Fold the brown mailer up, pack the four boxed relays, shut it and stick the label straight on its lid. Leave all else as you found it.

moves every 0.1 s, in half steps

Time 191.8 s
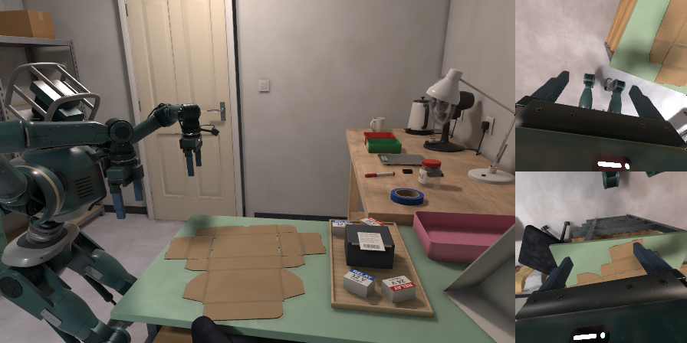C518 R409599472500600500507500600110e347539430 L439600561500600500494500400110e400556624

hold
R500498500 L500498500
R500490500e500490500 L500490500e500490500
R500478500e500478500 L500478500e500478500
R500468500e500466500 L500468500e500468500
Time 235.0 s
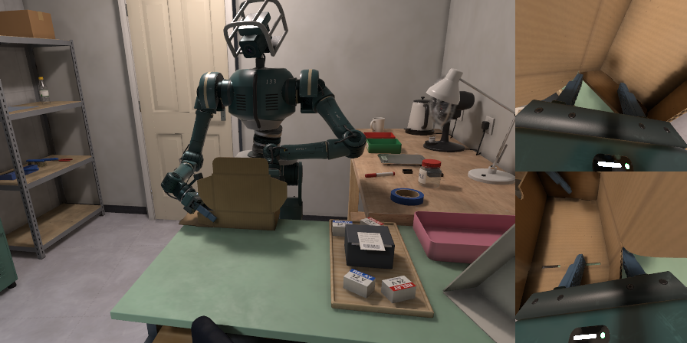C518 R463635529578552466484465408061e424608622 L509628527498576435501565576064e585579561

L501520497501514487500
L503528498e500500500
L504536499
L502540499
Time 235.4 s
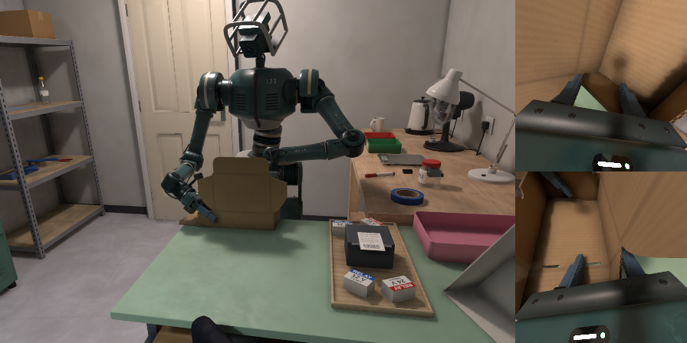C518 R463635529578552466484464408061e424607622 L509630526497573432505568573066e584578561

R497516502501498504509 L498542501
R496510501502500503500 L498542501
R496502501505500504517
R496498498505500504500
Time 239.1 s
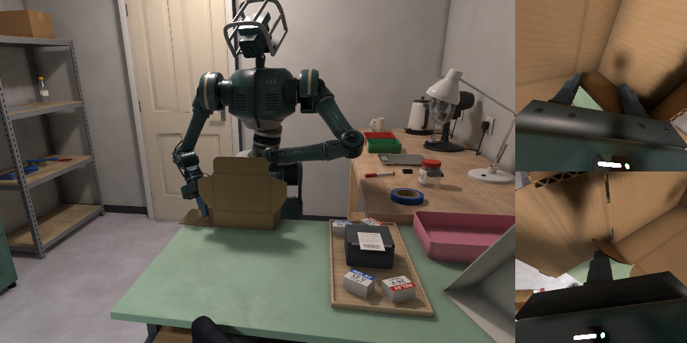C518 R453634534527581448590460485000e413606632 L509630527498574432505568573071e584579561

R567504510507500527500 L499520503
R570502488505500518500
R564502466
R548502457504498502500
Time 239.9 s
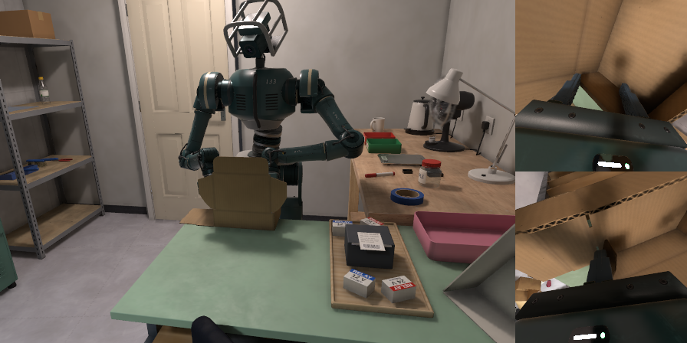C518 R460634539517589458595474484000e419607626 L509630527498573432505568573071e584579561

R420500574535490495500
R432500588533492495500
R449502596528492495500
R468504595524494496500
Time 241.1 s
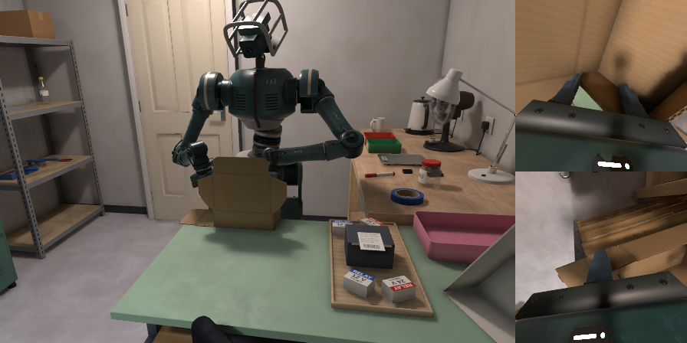C518 R454634561524596488595474484000e411605632 L508630527498574432505568573071e584579561

R521500428504498499500
R545502438506498498500
R563502457506498498500
R571502480504498499500
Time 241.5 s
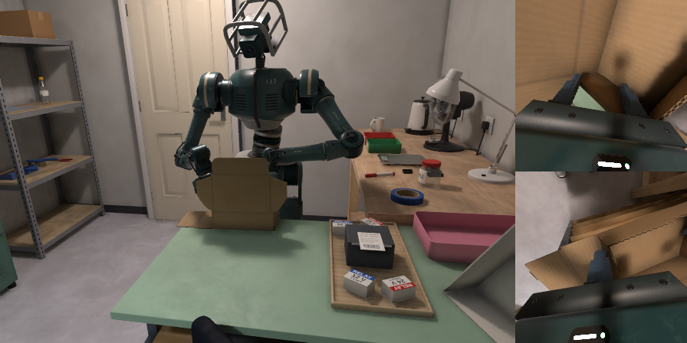C518 R462635548525597493595474484000e419604617 L508630527498574432505568573071e583579561

R573502511504498499500
R556500529503500498500
R494500509
R428496477497502495500
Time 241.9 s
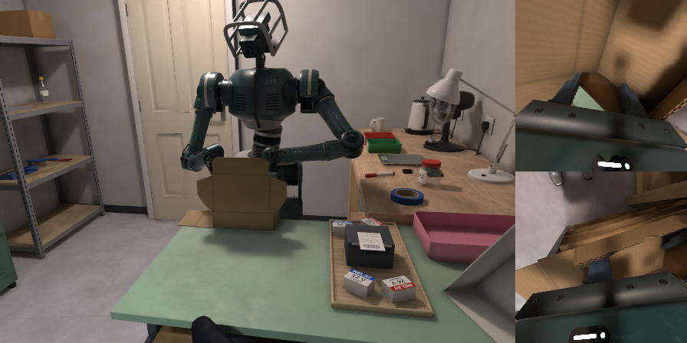C518 R471634550526597495595474484000e424605616 L508630527497574432505568573071e583579561

R393488482497500485500
R388482507496500476500
R394484527487504475500
R403492535476510475500
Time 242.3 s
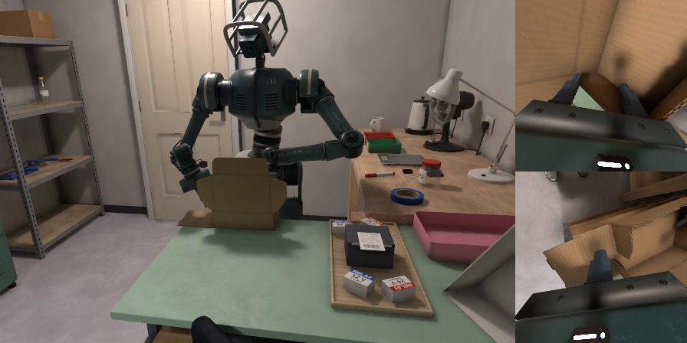C518 R449631551539591489590459485000e410603626 L508630527498574432505568573071e584579561

R410496538471512476500e463496620
R411500537471514476500e481494617
R414520530469518473500
R423538522469520473500
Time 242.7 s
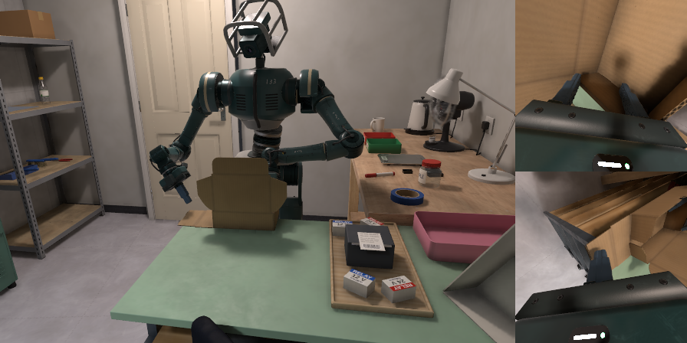C518 R430632559553577466579440487000e406602652 L508630527498574432505568573071e584579561

R450530512481514484500
R482512502
hold
hold
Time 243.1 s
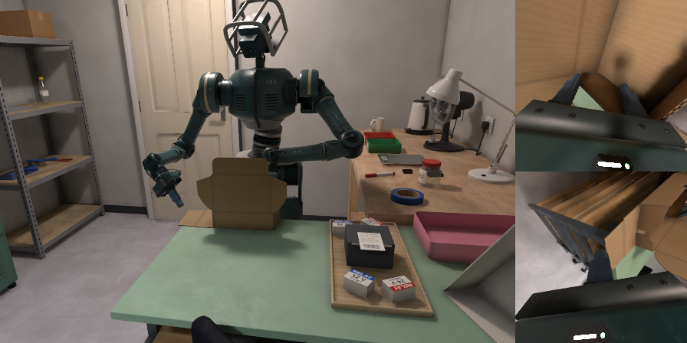C518 R423636561556570456573433487000e408602658 L508630527498574432505568573071e584579561

R502502499500500500500
hold
R508522497500498500500
R518560495
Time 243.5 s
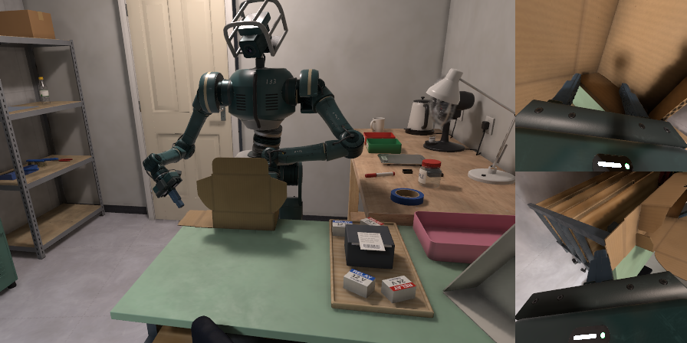C518 R424637561557570456573433488000e409602658 L508630527498574432505568573071e583579561

R536566492500498500500
R555538489
R553490488503496501500
R532448490508492497500
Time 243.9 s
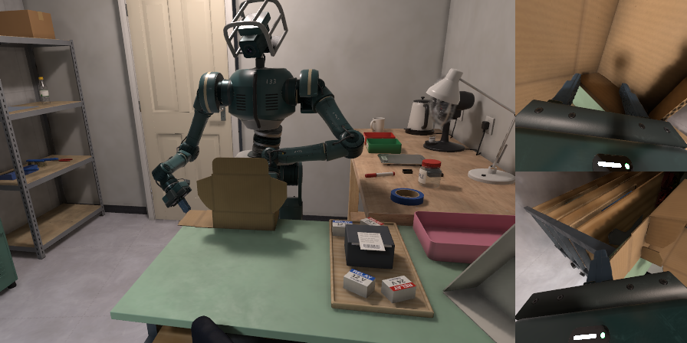C518 R433645559557570457573433489000e413605656 L509630526498573432505568573071e584579561

R520424486512488492510
R520424479515486490507
R521430471518482490514
R524440461520480494500e485490404
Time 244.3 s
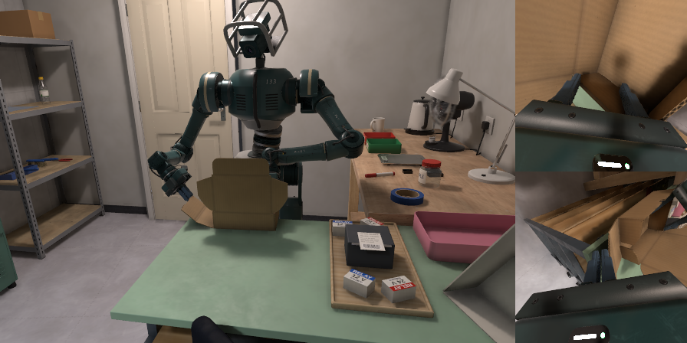C518 R438629555565570471570430489009e407603645 L509630526498574432504568573071e584579561

R532450458520480498521
R539458461518484502500
R542466466513490505518
R547474470508494509500
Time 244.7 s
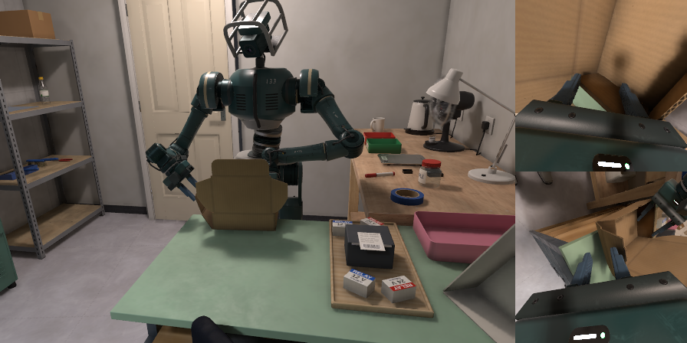C518 R445620548567574488573432489038e407601626 L509630526498574432504568574071e583579561

R554482473504498509518
R558492475502500511500
R558504479502500513506
R553516485503500515500
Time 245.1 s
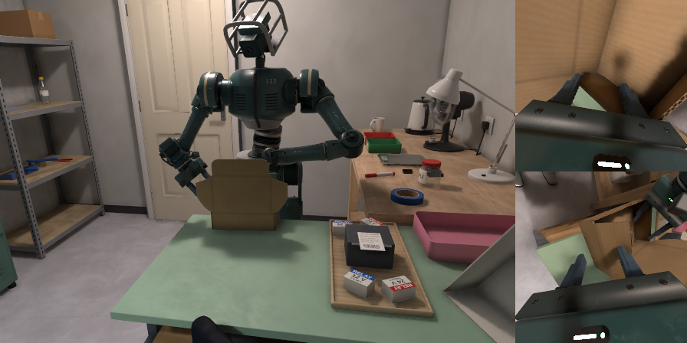C518 R457618543560579491579439488057e411600616 L509630526498574432504568574071e583579561

R546530490502500518500
R540542492502500520500
R532548493505500528492
R519550496507502539500
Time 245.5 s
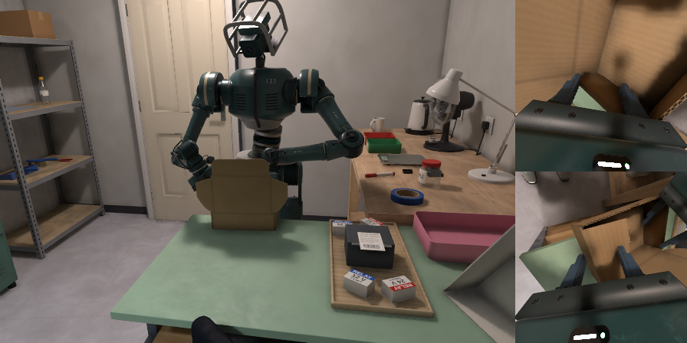C518 R466625541546588493588453487057e416600612 L509630526498574432504568574071e584579561

R509548499507502546487
R500544500507500546500
R494540499508500543482
R496544501507500542500
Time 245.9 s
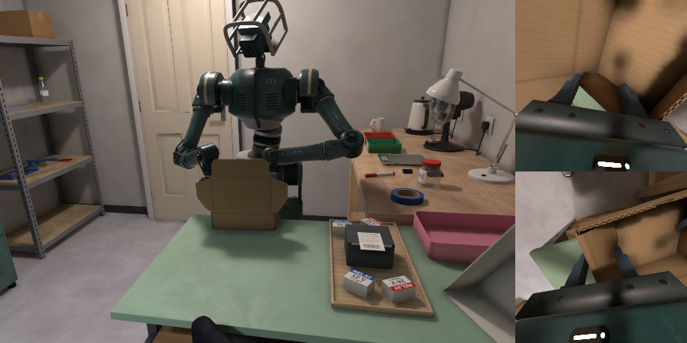C518 R465633541514599498598486485042e420598604 L509630526498574432504568573071e583579561

R500540500506500530494
R501528502504500512500
R498516501500500500462
R489508502
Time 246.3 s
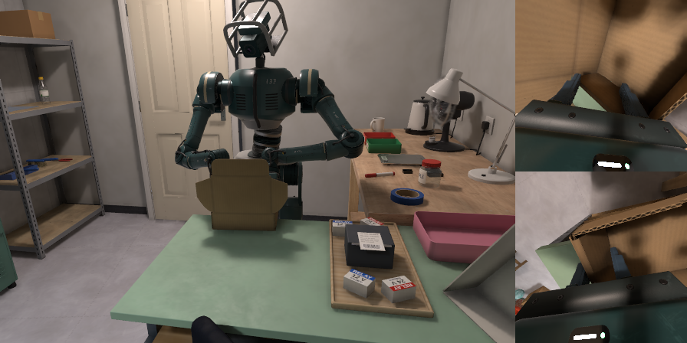C518 R464637541499600499599501485030e423597602 L509630526498574432504568573071e584579561

R491504504
R488502504
hold
R499502498
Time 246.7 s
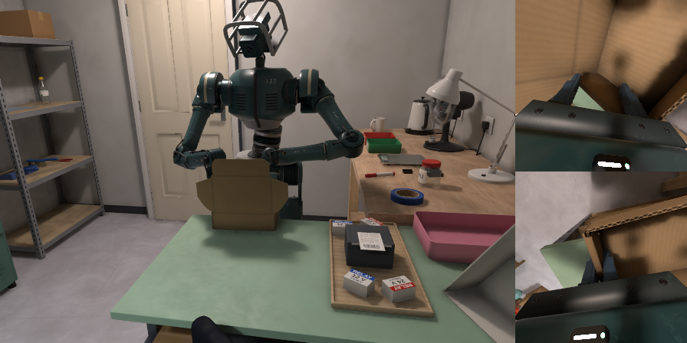C518 R462637542500600499599500486009e421598603 L509630526498574433505567574071e584579561

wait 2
R494502499
R488502501
R484504501
R483506500502502499510
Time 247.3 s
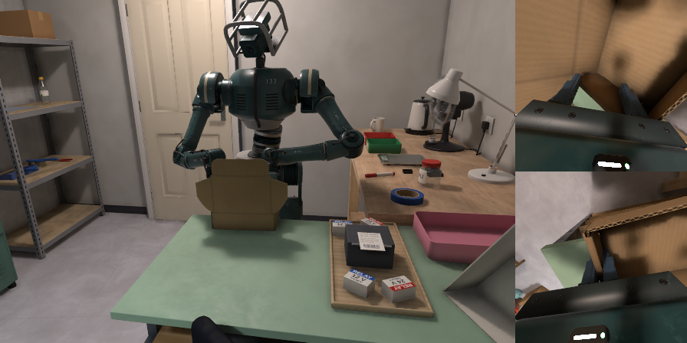C518 R461637542500600499599500486008e420598603 L508630526498574433505567574070e583579561

R486510500503502501506
R489514498503504501500
R499514498
R503508498498498501518
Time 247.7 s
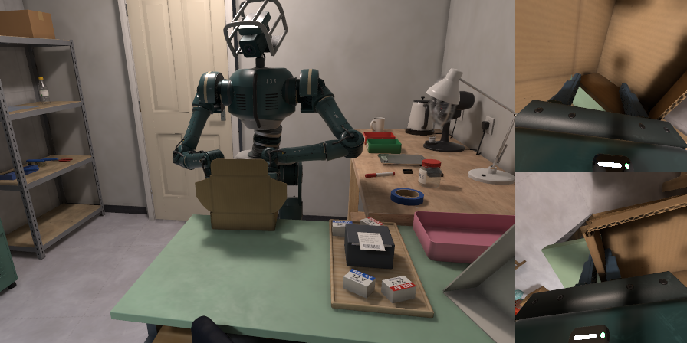C518 R460639542500600499599500485015e420598604 L508630527497574433505567574071e583579561

R499490484477476513500
R494472470457452525527
R492470471451436534500
R492476478455428541523
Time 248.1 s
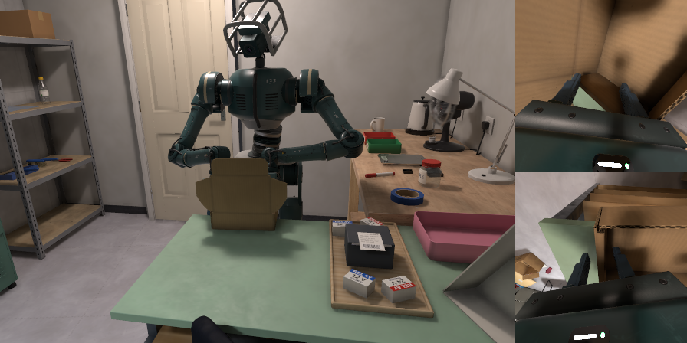C518 R459634537488595472598516514047e414596605 L508630526497574433505567574070e583579561

R496480481462424543500
R501480480467424544512
R509480482478426546500
R515480483489428551496
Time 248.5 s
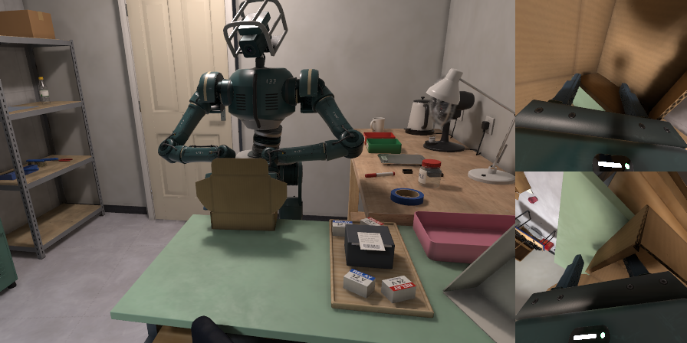C518 R460630534483580442566553554067e405590605 L508630526497574433505567574070e583579561

R517486486500430553500
R516496491510438549500e493464461
R508510497509462530500e496476473
R499520498
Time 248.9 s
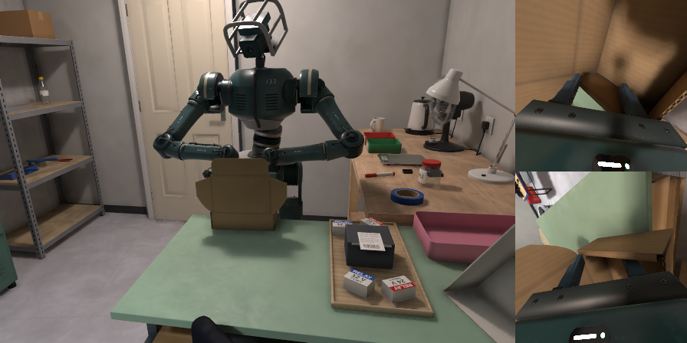C518 R463628532484576437518565574063e403584599 L508630526497574433505567574070e583579561

R494528499501500502500
R494538499503502501500
R497544499
R500546500
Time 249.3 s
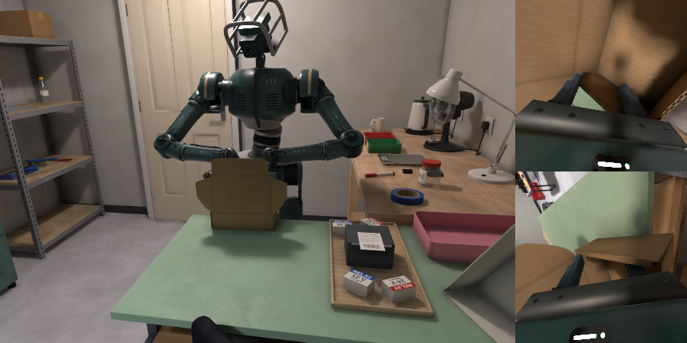C518 R463630532483573433516569571065e403585599 L508630527497574433505567574071e583579560

hold
R500544500
hold
hold
R499524498513502498503 L504512502507498500503
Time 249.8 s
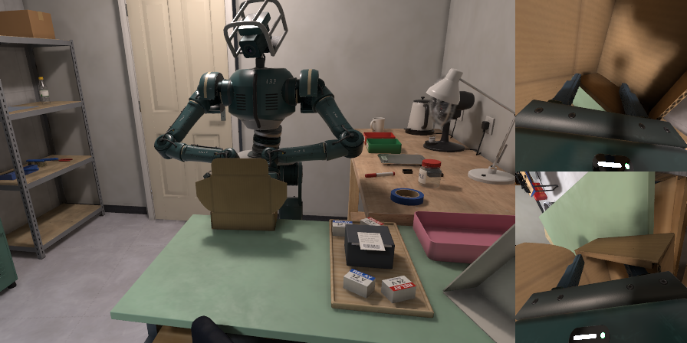C518 R463630532483572433516569570066e404585599 L508630527497574433505567574071e583579560

R493508493 L499504496
R473500460509506496500 L485502471507502500500
R451502429507512495500 L469502444503506501500
R439504415505516497500 L461502430503506501500
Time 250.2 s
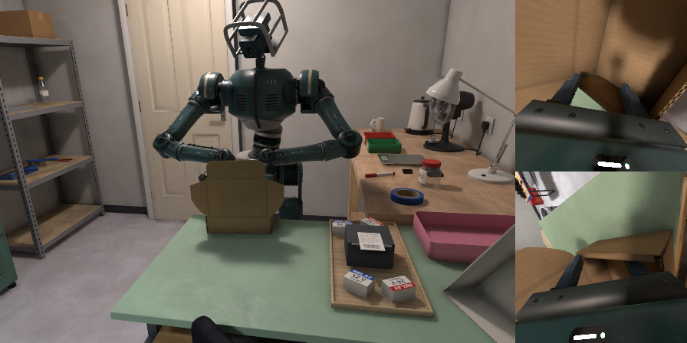C518 R458630522481575437520566573069e404583597 L503630519495575435507566575073e581578559

R437502419502516499500 L463502428503508501500
R453504450 L465502432500508500500
R472504480501506502500 L470500436499508498500e469484483
L482500459e482486488
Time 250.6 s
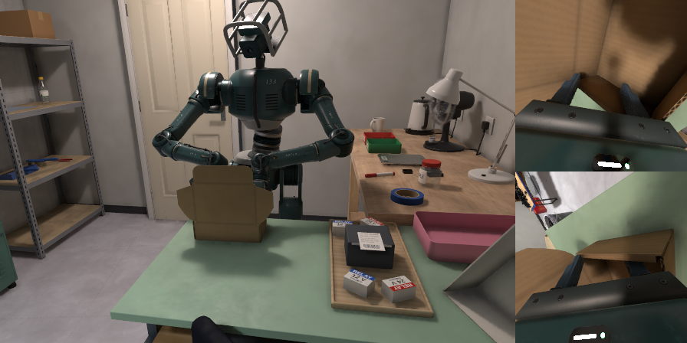C518 R451630514478576439524565572069e404581595 L495630505492576435511565575074e572576555

hold
hold
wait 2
B501501499
B502502498
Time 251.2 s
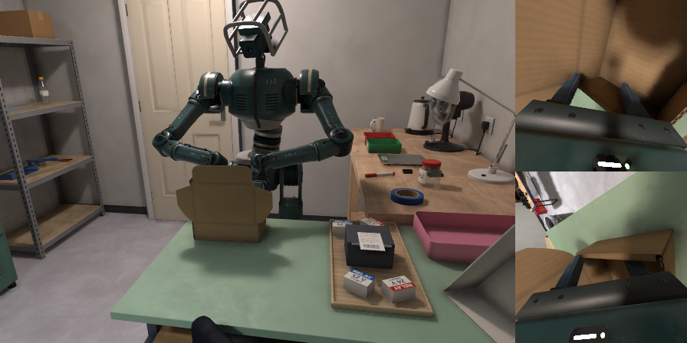C518 R451630514478576439524565572069e404581595 L495630504492576435512565575074e572575554

B503504497
B504505496
B504506495
B505506494
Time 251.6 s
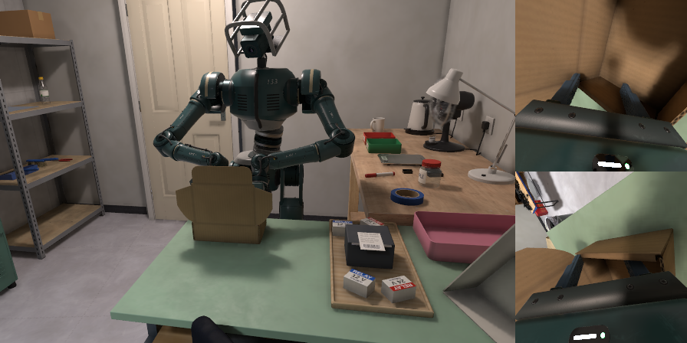C518 R451630512477576439525565572069e405581594 L495631502491576435513565575074e572575551

B506507493
B506508493
B506508493
R499502498 B506508493
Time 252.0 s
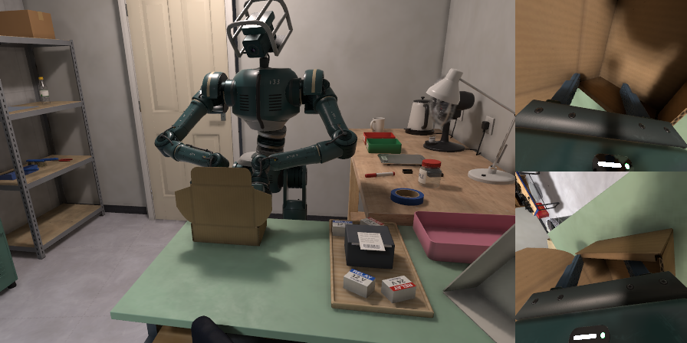C518 R451630510475576439526565571069e407581593 L495631499490576436514565574074e573575547

B507508493
B507508493
B506507493
B505507493
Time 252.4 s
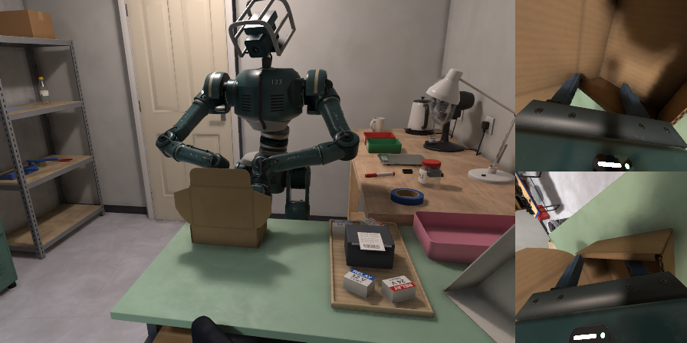C518 R451630508474576440528565570069e408581591 L494631496488576436516565574074e573575542

B505506494
B504505495
B503504496
B502504497
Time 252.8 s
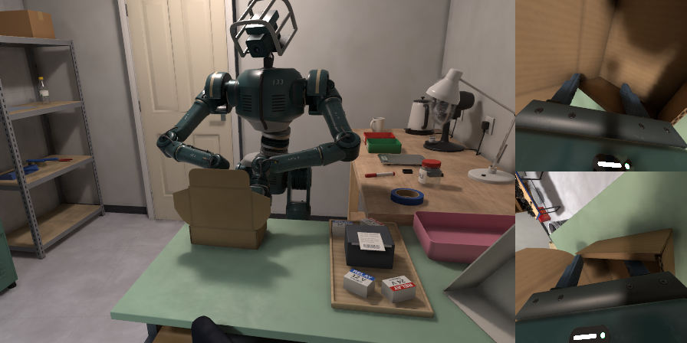C518 R450630507473576440529565570069e410581591 L494631494487576436517565574074e574575539

B502502498
hold
B501501500
B501502499
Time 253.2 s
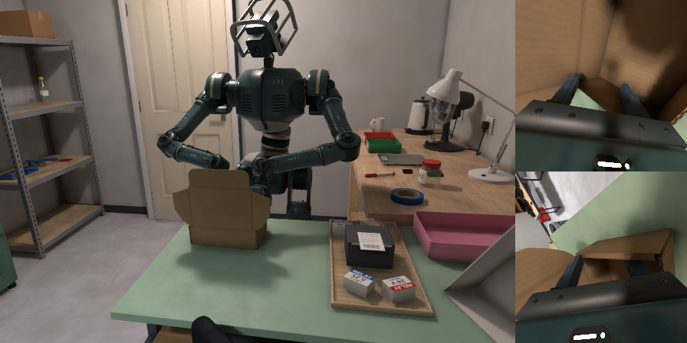C518 R450630506473576440529565570069e410581590 L494631494487576436517565574074e574575538

B502503497
B503504496
B504505496
B505506495
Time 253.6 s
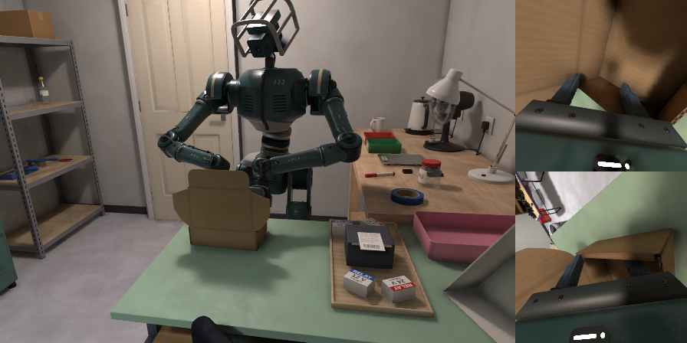C518 R450630505473576441530565570069e411581590 L494631492486576436518565574074e574575535

B506507494
B506508493
B506508493
B506508492
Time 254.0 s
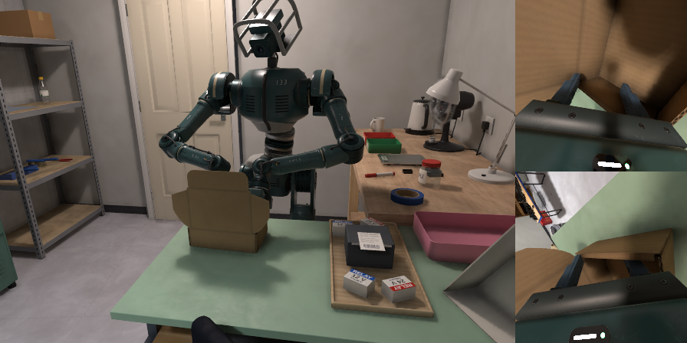C518 R450630503471576441531565569069e412581589 L493631489485576436519565573074e575575531

B507508492
B507508493
B506507494
B505507494
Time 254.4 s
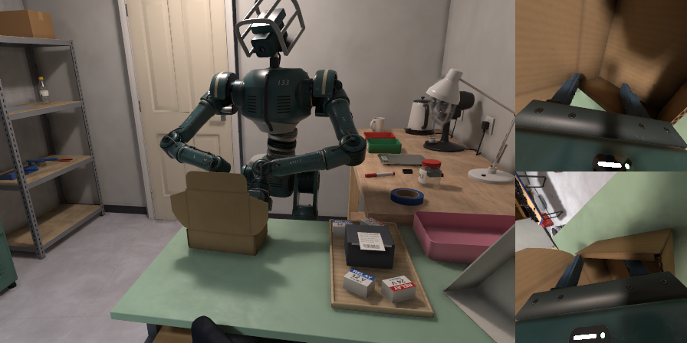C518 R450630501470576442533565568069e414581587 L493631486484576437521565573074e575575526

B505506494
B504505495
B503504496
B502503497
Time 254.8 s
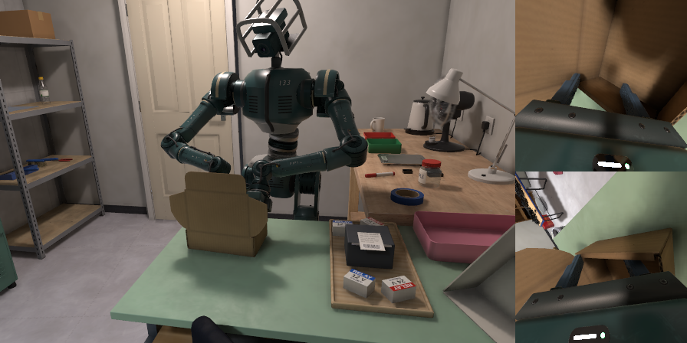C518 R450630500469576442534565568069e415581586 L492631484483576437522565573074e575575523

hold
B501501499
B501502499
B503503497
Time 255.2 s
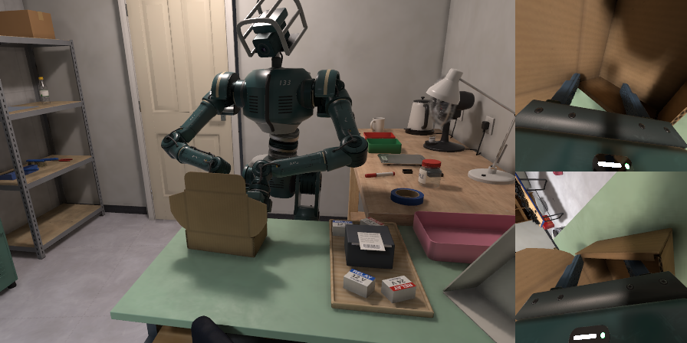C518 R450630499469576443534565568069e415581586 L492631484483576437522565572074e575575522

B504505496
B505506494
B506507494
B506508493
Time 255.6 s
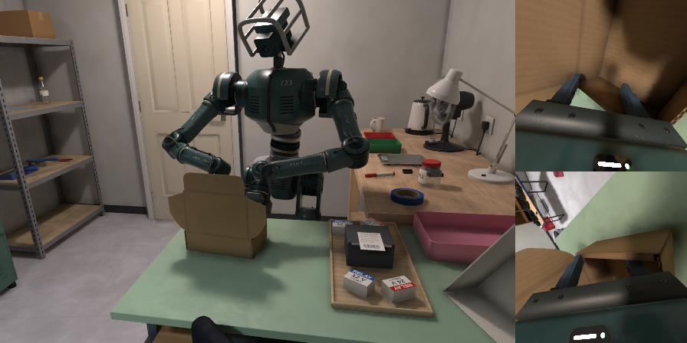C518 R449630497468576443535565567069e416581585 L492631481482576437523565572074e575575518

B505507494
B504506495
B504504496
B502503497
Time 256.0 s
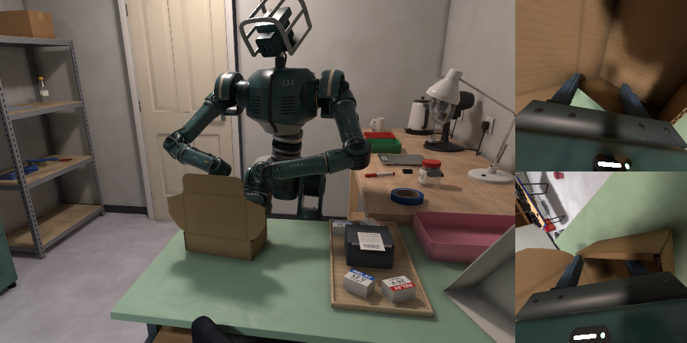C518 R449630496467576444536565567069e418581584 L491631479481576438524565572074e575575515

hold
hold
hold
hold
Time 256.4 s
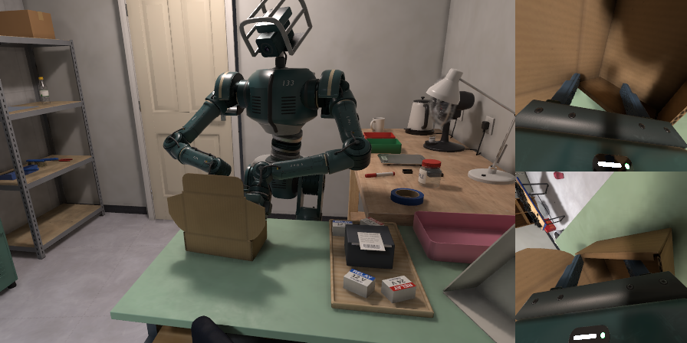C518 R449630496467576444536565567069e418581584 L491631479481576438524565572074e575575514

R508492497500500500506 L492490503500500500506
R515476497 L487472506
R518438509 L492436517
R510410529500500500460 L512414531501496502500
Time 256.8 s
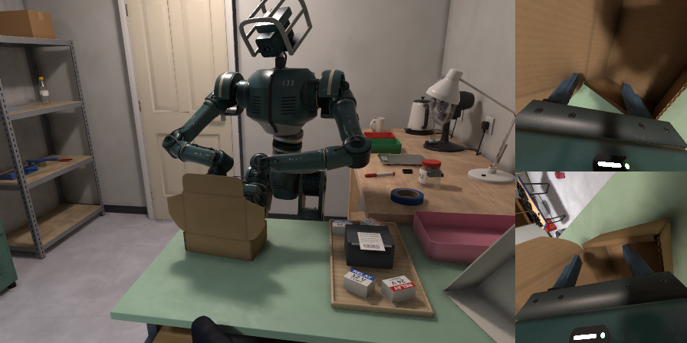C518 R452621497467576443536565566075e418579583 L490621482481576438524565572080e575573513

R484420557500500500460 L554440533509472513500
R459446572498498501460 L595484529519446524500
R449448550493484500460 L616508527525432529500e582520524
R449430511484470501460 L617510529523430530500e585514529
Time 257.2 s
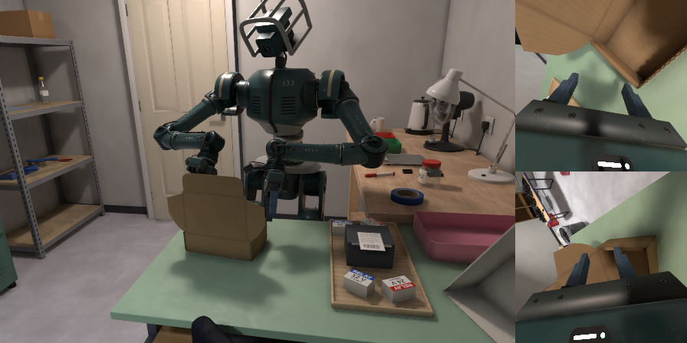C518 R444607508472573438531568566040e407574593 L510617488490581443483555582080e587574515

R450416481478458503460 L618512530523430530500
R455408466475452503464 L618512530526430531500
R456402460472450502500 L616512532526428531500
R454402461472450502500 L614510531523430530500
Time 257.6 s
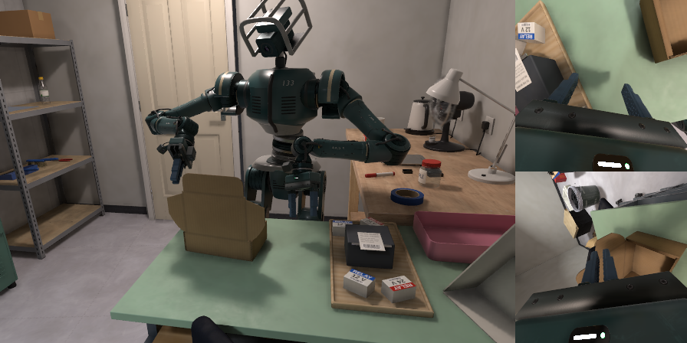C518 R434588501496560420507580559004e395561607 L535619495497590455433531567080e608575524

R456404465473450504500 L611510531522432529500
R460408467473452504500 L609510532524434527500
R474438479480470502500e488462518 L609520532524436527500e600426560
R489476491 L607528528520440525500
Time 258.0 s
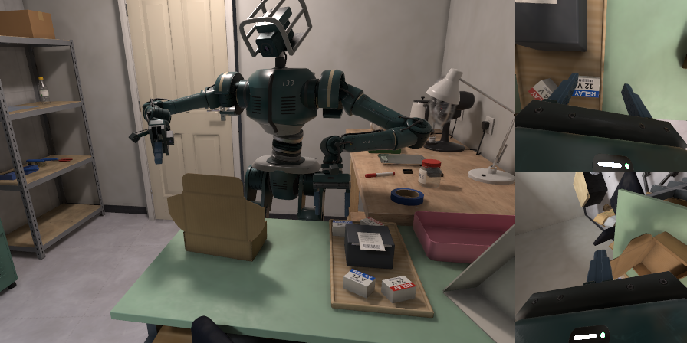C518 R427572496517547413491588546000e391550614 L558622501496595470405506530080e630565536

L571520519511460516500
R503502501 L526508506505486507500
hold
L499500498
